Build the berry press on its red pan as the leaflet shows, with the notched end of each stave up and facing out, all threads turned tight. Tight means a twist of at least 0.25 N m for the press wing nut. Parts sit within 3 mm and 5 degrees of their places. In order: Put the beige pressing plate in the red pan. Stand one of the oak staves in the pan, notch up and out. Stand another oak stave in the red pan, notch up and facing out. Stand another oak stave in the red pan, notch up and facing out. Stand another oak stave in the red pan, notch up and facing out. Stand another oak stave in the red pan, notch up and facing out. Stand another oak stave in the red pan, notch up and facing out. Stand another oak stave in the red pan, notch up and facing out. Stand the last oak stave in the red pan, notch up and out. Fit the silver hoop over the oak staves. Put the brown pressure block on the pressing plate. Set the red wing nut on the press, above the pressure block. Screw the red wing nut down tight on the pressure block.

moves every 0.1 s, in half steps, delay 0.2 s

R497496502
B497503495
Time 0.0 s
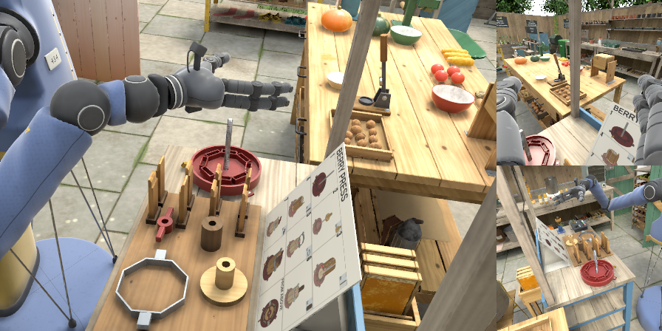C535 R509595470574507567567504426152t500408677i515590678m485590678e382664369

B488510483
B477519466
B467528451
B460535440
B456539434
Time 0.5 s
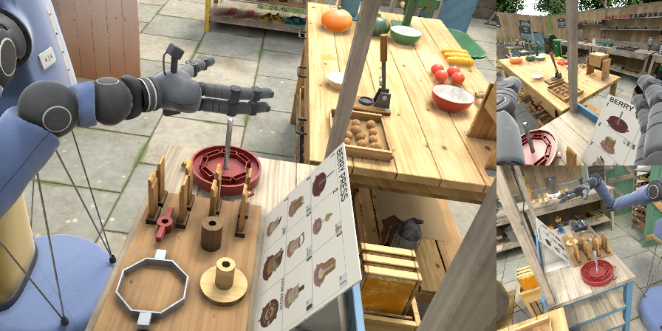C535 R496595463578507562562505422152t500408677i515590678m485590678e367664371

B455539433
B457537435
B463532444
B473524458
B482515473
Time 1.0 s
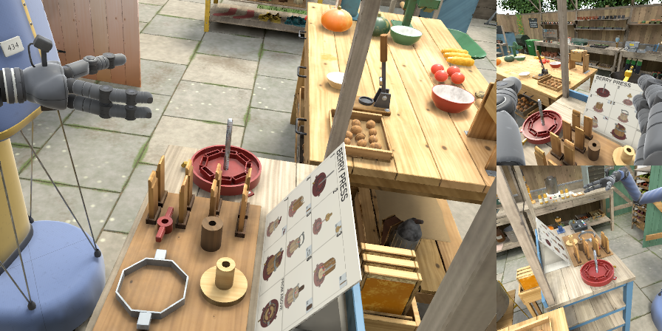C535 R447594451590507542542504409152t500408677i515590678m485590678e302664389

hold
hold
hold
hold
hold
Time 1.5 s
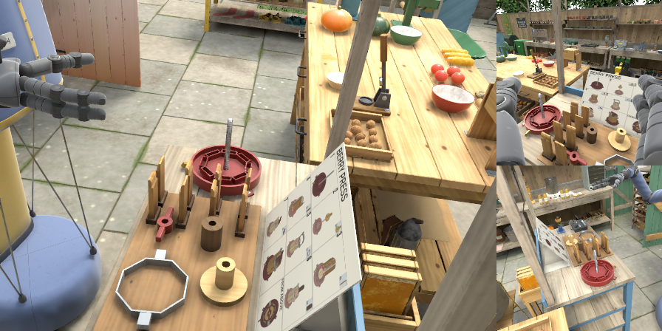C535 R435595448593507536536505407152t500408677i515590678m485590678e279664400

hold
hold
hold
R500498503
hold
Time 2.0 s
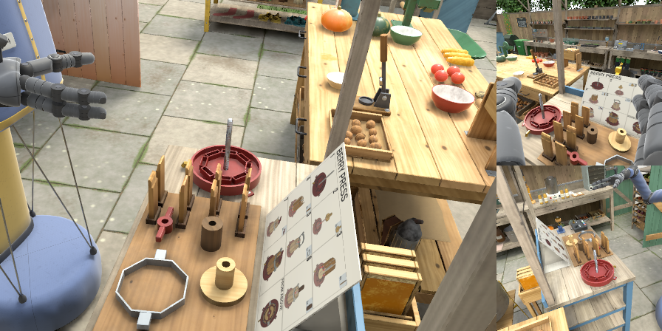C535 R434595448593507536536504407152t500408677i515590678m485590678e279664399

Rt500502500i500498500m500498500
R508506499500502507500t500511500i500489500m500489500
R522518493501502516500t500512500i500488500m500488500
R537530489502504521500t500510499i500489499m500489499
R546538486503508527500t500508499i500490499m500490499
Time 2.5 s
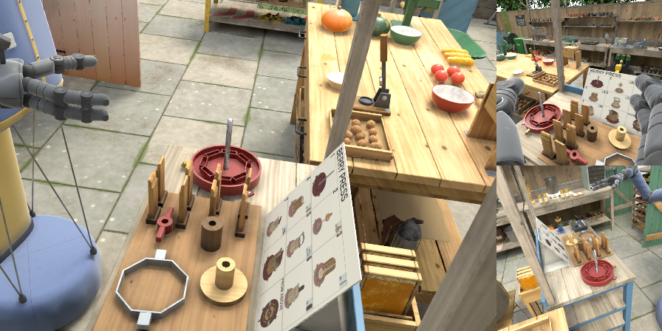C535 R436596448593510536535506407145t500415677i515583679m485583679e280662399

R549540486501508530500t500507500i500489500m500489500
R540532489500508524500t500506500i500488500m500488500
R527522492500506517500t500506500i500488500m500488500
R522520493500506514500t500507500i500488500m500488500e500432490
R523518495500506514500t500508500i500488500m500488500e494416491
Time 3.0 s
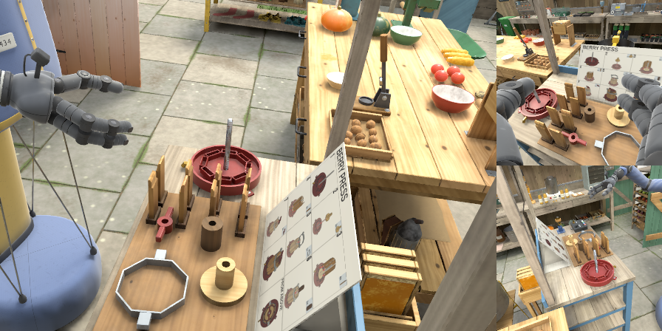C535 R448607444590530531528515405114t500428677i515565678m485565678e279634391

R523518495500506514500t500509500i500488500m500488500
R522518493500506514500t500509500i500488500m500488500
R523516495501506513500t500509500i500495500m500495500e495374507
R526520494500506514500t500509500i500495500m500495500e510378510
R529522491500508514500t500509500e522384513
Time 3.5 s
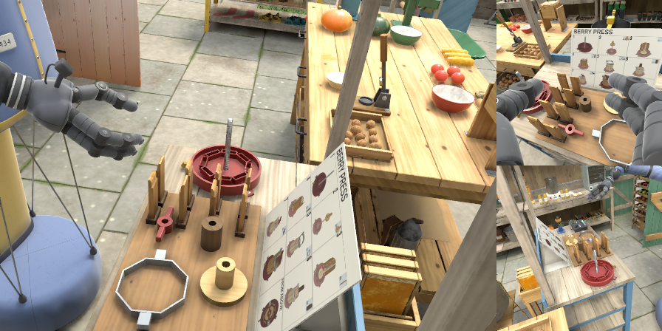C535 R454613441587542527520519404084t500441677i515547678m485547678e277603389

R527522492501508516500t500506500i500499500m500499500e530402514
R527518492501508516500t500507499i500493499m500493499e537414514
R527520492500508514500t500504500i500499500m500499500e541424514
R531526490498508516500t500504500i500497500m500497500
R541534487499512522500i500502500m500502500
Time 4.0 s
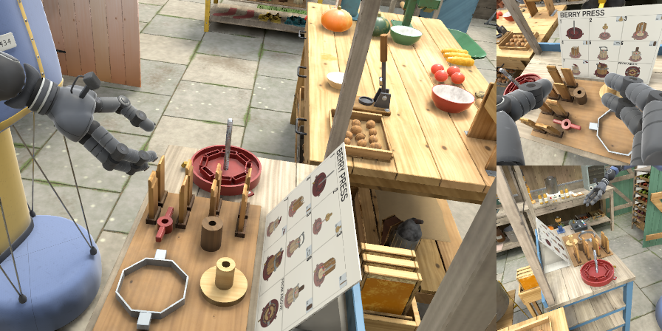C535 R462620438581554521511522403067t500452676i515542678m485542678e284570393

R550540484499516526500
R555546485498518528500i500502500m500502500
R559548483496520529500
R561552479495522531500
R564554479493526531500
